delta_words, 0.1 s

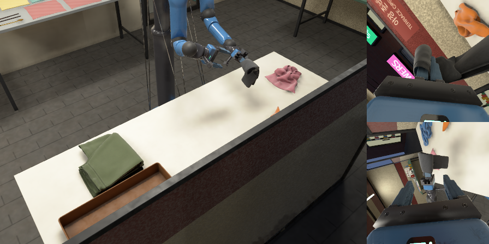R 209 899 1417, 82 47 33, -43 88 -17, 75. L 359 981 1469, 37 6 -93, 70 64 33, 8. Base. Camera 1246, 0 69 72, 100 0 0

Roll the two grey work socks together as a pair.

R right 0 L left 1 up 4 away 1 tipnear 11 ccw 2 tipleft 26 close 8 B500500500
